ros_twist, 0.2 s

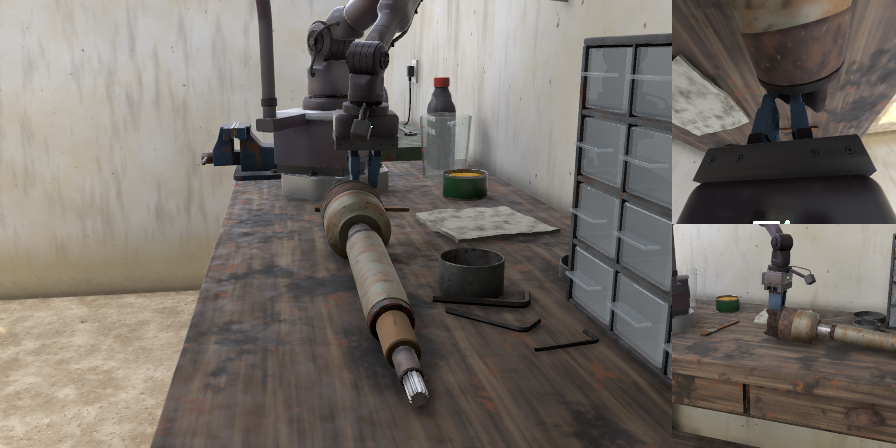R 223 -354 980, -7 5 -100, -87 -50 3, 17. Camera 626 -1290 1169, -42 87 -25, 90 43 -2

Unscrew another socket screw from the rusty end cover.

twist: {linear: {x: -0.002, y: -0.001, z: -0.004}, angular: {x: 0.06, y: -0.06, z: 0.00}}
gripper: {position: 0.017}
